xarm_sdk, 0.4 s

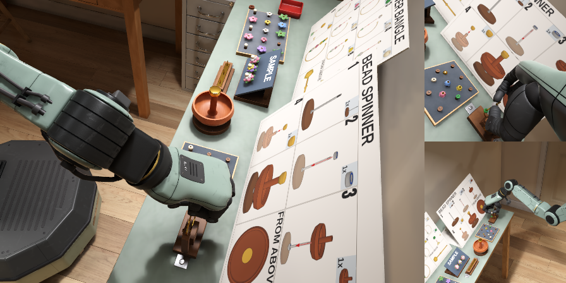R 665 -350 85, 0 0 -100, 100 4 0, 2, tips 23 41 128, 25 70 131, 8 54 76, -14 51 67. Camera 641 -599 598, 9 60 -80, 100 -4 8
arm.set_servo_cartesian([664.8, -350.4, 85.0, -179.9, 0.0, 92.4])
arm.set_gripper_position(12)
arm.move_thumb(22.5, 41.4, 128.5)
arm.move_index(24.8, 70.0, 130.7)
arm.move_middle(8.2, 54.3, 76.1)
arm.move_ring(-13.6, 51.1, 67.1)

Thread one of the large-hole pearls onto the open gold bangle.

arm.set_servo_cartesian([664.9, -350.5, 85.2, -179.9, 0.0, 92.4])
arm.set_gripper_position(32)
arm.move_thumb(22.5, 40.0, 128.5)
arm.move_index(24.8, 71.8, 130.6)
arm.move_middle(8.2, 53.8, 81.6)
arm.move_ring(-13.6, 49.6, 72.7)
